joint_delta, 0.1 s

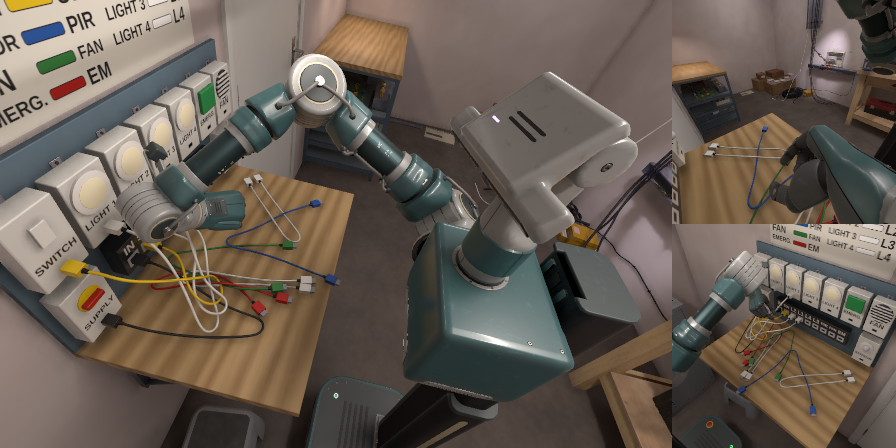R joints 122 10 -132 85 -66 115 35, 518 -158 234, 30 -55 -78, -85 -53 5, 14, tips 16 26 124, 15 68 125, 6 43 71, -10 40 65, -22 40 58. Torso joints 701. Base. Camera 253 312 738, 3 -71 -71, -97 -19 15

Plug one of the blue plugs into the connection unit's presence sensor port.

R484508461465647500646499t500500500i500499500m500500501r500500500l500500501 B500500500
